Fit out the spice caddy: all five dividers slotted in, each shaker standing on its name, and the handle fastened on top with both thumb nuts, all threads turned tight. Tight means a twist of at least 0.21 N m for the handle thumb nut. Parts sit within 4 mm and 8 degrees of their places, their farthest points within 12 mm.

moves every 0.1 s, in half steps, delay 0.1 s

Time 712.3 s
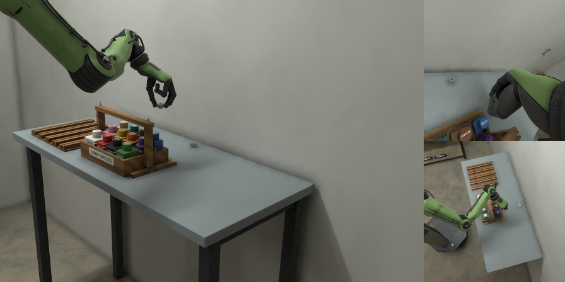C518 R464586606503600497600497493021t513529624i523564625m507565626r490543556e425548539

B454501470
B468501479
Rt502509498 B486500490
hold
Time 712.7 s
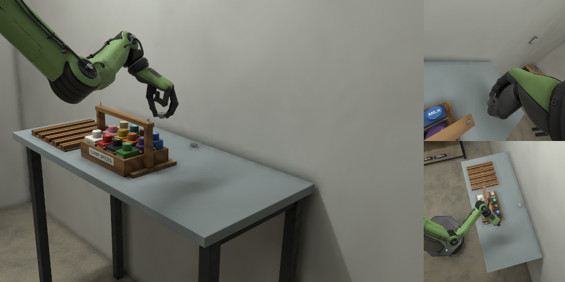C518 R467585576503600498599497485021t513529624i523564625m507565626r490543556e423549511

hold
hold
hold
hold
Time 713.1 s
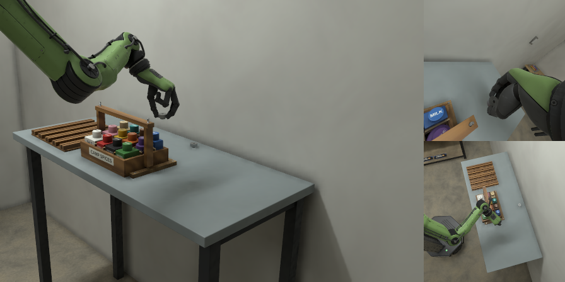C518 R467586578503600497599497485021t514528624i523564625m507565626r490543556e423549511

R491490504500496500500
R482482515500490500500
R471470522500484500500
R461464523500480500500
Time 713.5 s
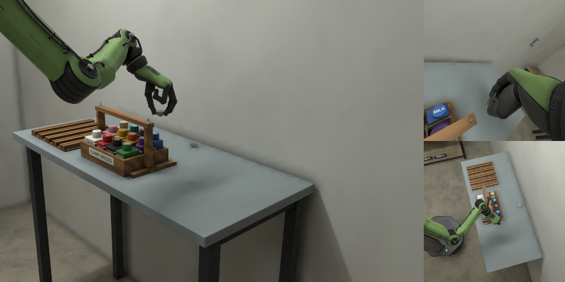C518 R465583579503600498599497489021t514528624i523564625m507565626r490543556e423549511

R455468522502476501500
R455480522501476503500
R469508517501482503500
R484532512502490504500
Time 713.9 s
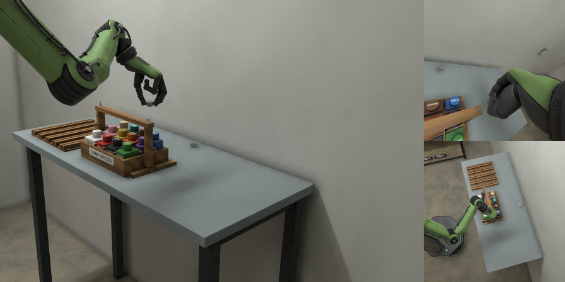C518 R456578584502600499600498505021t514528624i523564625m507565626r490543556e422550512

R495542504502496504500
R499534502t502509498
R500520500501500503500
hold
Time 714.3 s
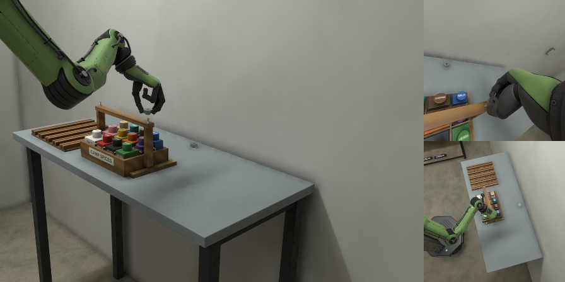C518 R455585585500600500600500508021t514528624i523564625m507565626r490543556e419552510

hold
hold
hold
R499498502
R500498504
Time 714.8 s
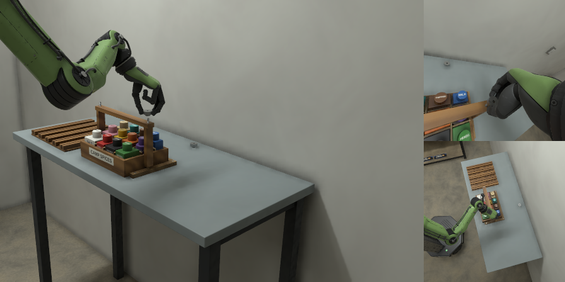C518 R455585585500600500600500508021t515528625i523564625m507565626r490543556e419552510

R500500504
hold
hold
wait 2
R499506502
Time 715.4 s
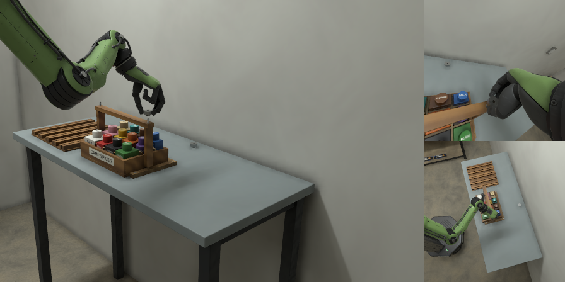C518 R455585585500600500600500508021t515528625i523564625m507565626r490543556e418552511

R499512502
R500516500502498501500
R500514500
hold
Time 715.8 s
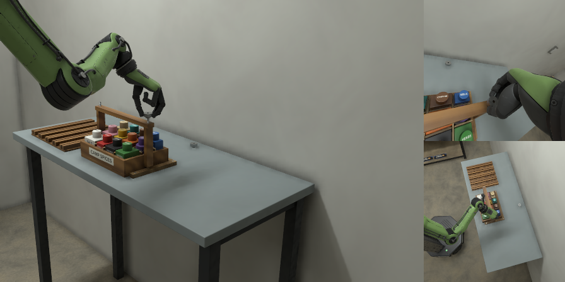C518 R455588585499600501600501509021t515528625i523564625m507565626r490543556e418553510

hold
hold
hold
hold
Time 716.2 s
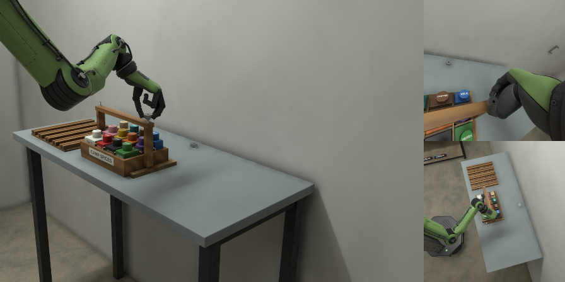C518 R455588585499600501600501509021t515528625i523564625m507565626r490543556e418553510

R500510500499500502500
R500516500
R497514501
hold
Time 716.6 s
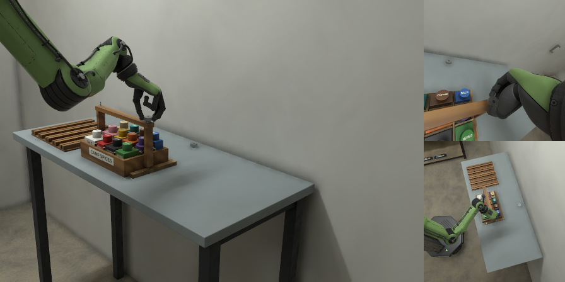C518 R456590585498600500600502509021t515528624i523564625m507564625r490543556e417553510

hold
hold
hold
R499500495508522502500t501513496i500494498m499493497
R501500491513542505500t501516495i499492498m499491496
